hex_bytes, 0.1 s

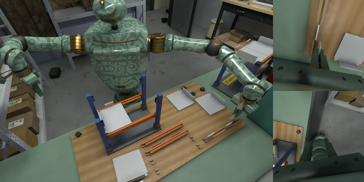R -529 518 524, 0 100 0, -81 0 59, 36. L 536 716 491, 1 100 0, -45 0 89, 4. Base. Camera 813, -3 71 70, 100 5 0

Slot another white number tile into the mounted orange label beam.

800800800800800800AB58DE8A472E800800800FFF800800800
